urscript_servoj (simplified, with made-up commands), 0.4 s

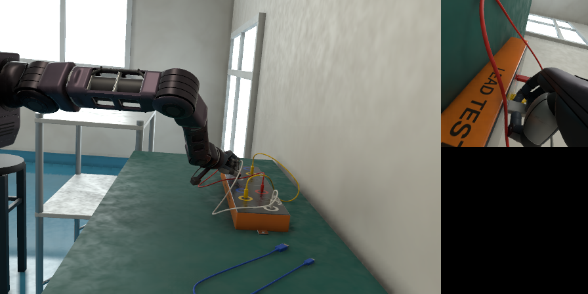R joints 48 100 -87 100 -22 -34 64, 389 -617 53, 24 -82 -51, 97 23 9, 3, tips 10 30 88, 14 54 93, 5 37 53, -8 36 47, -18 36 43. Torso joints 586. Base. Camera -795 -643 376, 98 8 -20, 10 -99 9
servoj([0.8365, 1.7398, -1.5247, 1.7393, -0.3804, -0.5997, 1.1148])
rq_move(247)
set_thumb([0.010, 0.030, 0.088])
set_index([0.014, 0.054, 0.093])
set_middle([0.005, 0.037, 0.053])
set_ring([-0.008, 0.036, 0.047])
set_little([-0.018, 0.036, 0.043])
set_torso([0.586])
set_base([0.000, 0.000, 0.0000])

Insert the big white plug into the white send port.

servoj([0.8125, 1.7587, -1.4466, 1.7704, -0.2272, -0.6030, 0.9483])
rq_move(213)
set_thumb([0.015, 0.020, 0.091])
set_index([0.014, 0.058, 0.092])
set_middle([0.005, 0.036, 0.062])
set_ring([-0.008, 0.034, 0.053])
set_little([-0.017, 0.034, 0.049])
set_base([0.000, 0.000, 0.0001])
